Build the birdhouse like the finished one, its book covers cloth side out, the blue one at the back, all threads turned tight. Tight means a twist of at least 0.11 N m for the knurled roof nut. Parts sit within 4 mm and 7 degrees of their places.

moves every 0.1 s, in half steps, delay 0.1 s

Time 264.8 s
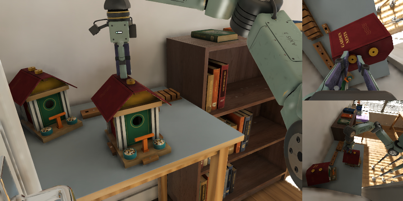C525 R477550419500600500506500400022e562509396

hold
R500500500500450500512
R500500500500400500500e498524513
R500500500500378500500
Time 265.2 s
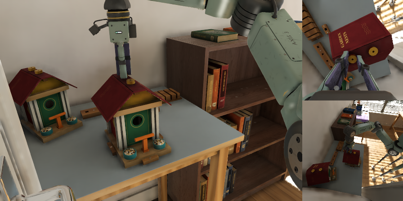C525 R477550419500600500516500401024e562510396

R500500500500378500500e496526514
R500500500500380500500
R500500500500376500500e494524511
R500500500500378500500
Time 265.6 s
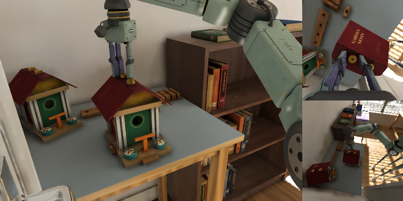C525 R477550419500600500587500451035e561516399

R500500500500378500500e492522509
R500500500500378500500
R500500500500376500500e491520508
R500500500500376500500e494516505
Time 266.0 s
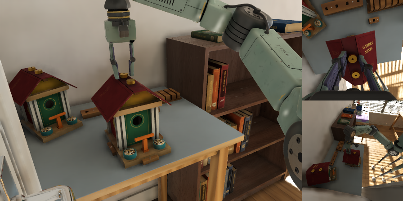C525 R477550419500600500593500537035e560521401

R500500500500376500500e500494497
R500500500502376499500
R500498500502380499500e498506501
R499502498500378500500e502494499
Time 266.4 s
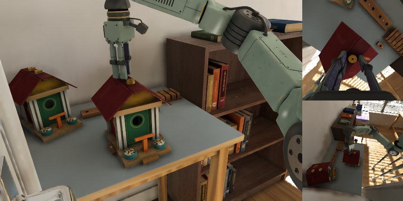C525 R477549419500600500529500596035e559522402

R500500500500376500500e503492497
R500498500500378500500
R498500501500376500500e500498500
R500502500500378500500e503492497
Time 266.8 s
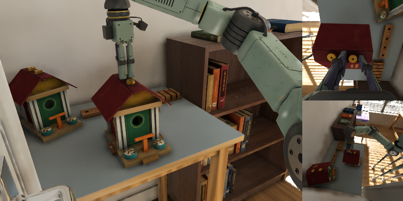C525 R477549419500600500433500575035e559522402

R502498499500380500500e500502500
R500500500500380500500e502496499
R498500501500378500500e502494499
R502498499500376500500
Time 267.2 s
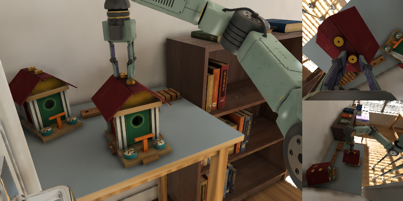C525 R477549419500600500400500496035e559521401

R500500500500378500500e500500500
R500502500500380500500e503492497
R500498500500388500500
R500500500500428500500
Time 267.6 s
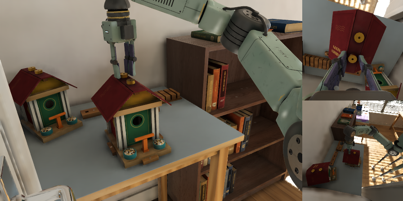C525 R477549419500600500440500420035e559522402

R500502500500470500500
Re503494497
hold
hold
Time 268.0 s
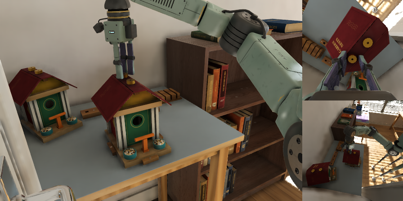C525 R477549419500600500460500408035e559523402

R500500500500550500466
R500500500500600500500e506484495
R500500500500622500500
R500500500500622500500e508474491
